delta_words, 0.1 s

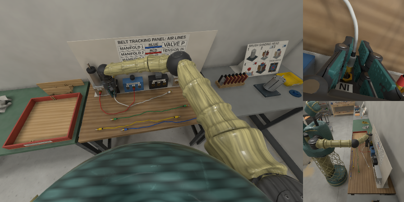R -307 707 607, 0 100 0, -99 0 -15, 14. Base. Head -3 53. Camera 773, 0 80 60, 100 0 0

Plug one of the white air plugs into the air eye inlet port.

R left 1 away 6 close 14 B500500500
